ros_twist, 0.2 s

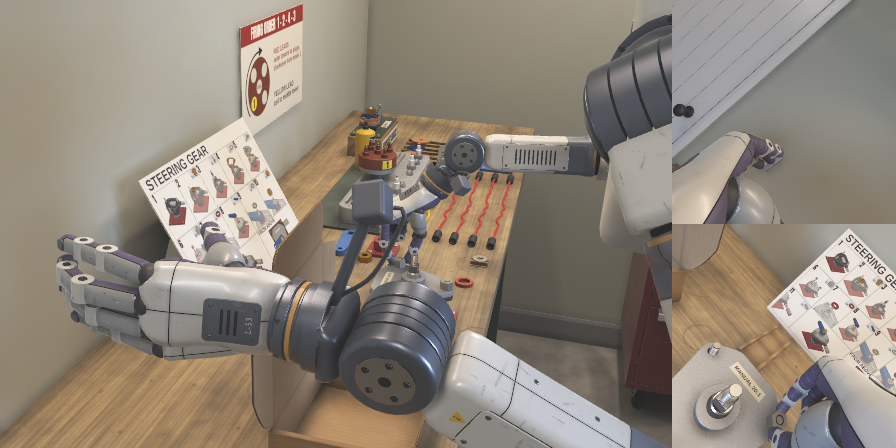R 532 -289 110, -1 0 -100, 86 51 -1, 5, tips 13 32 124, 16 60 125, 7 44 64, -9 41 57, -21 40 52. L 400 466 458, 91 -40 3, -40 -91 -9, 96, tips 15 12 123, 21 -106 124, 4 -106 125, -13 -107 122, -28 -104 102. Base. Camera -20 886 725, 46 -79 -39, -86 -51 2

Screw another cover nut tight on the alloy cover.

right_twist: {linear: {x: 0.002, y: -0.003, z: 0.000}, angular: {x: 0.01, y: -0.03, z: -1.84}}
right_gripper: {position: 0.000}
right_thumb: {thumb_x: 0.000, thumb_y: 0.000, thumb_z: 0.000}
right_index: {index_x: 0.000, index_y: 0.000, index_z: 0.000}
right_middle: {middle_x: 0.000, middle_y: 0.005, middle_z: -0.001}
right_ring: {ring_x: 0.000, ring_y: 0.000, ring_z: 0.000}
right_little: {little_x: 0.000, little_y: 0.000, little_z: 0.000}
left_twist: {linear: {x: 0.000, y: 0.000, z: 0.000}, angular: {x: 0.00, y: 0.00, z: 0.00}}
left_gripper: {position: 0.096}
left_thumb: {thumb_x: 0.000, thumb_y: 0.000, thumb_z: 0.000}
left_index: {index_x: 0.000, index_y: 0.000, index_z: 0.000}
left_middle: {middle_x: 0.000, middle_y: 0.000, middle_z: 0.000}
left_ring: {ring_x: 0.000, ring_y: 0.000, ring_z: 0.000}
left_little: {little_x: 0.000, little_y: 0.000, little_z: 0.000}
cmd_vel: {linear: {x: 0.000, y: 0.000}, angular: {z: 0.00}}
